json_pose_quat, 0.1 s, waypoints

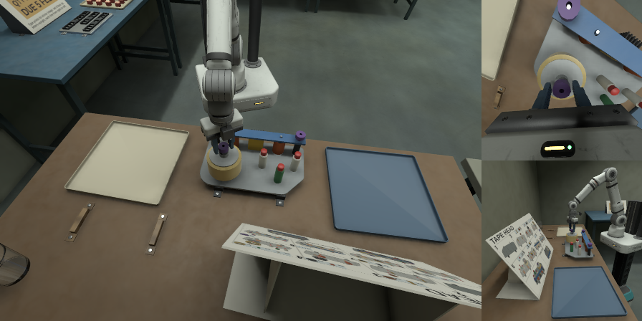R 497 -111 153, 0 0 -100, -20 98 0, 41. Base. Camera 980 -186 721, -59 16 -79, 24 97 2
{"arm": {"position": [0.497, -0.111, 0.153], "rotation": [0.000, 0.101, -0.995, -0.001], "gripper": 0.041}, "base": [0.000, 0.000, 0.000]}

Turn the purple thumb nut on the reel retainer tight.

{"arm": {"position": [0.497, -0.110, 0.154], "rotation": [0.000, 0.240, -0.971, -0.001]}, "base": [-0.001, 0.000, 0.000]}
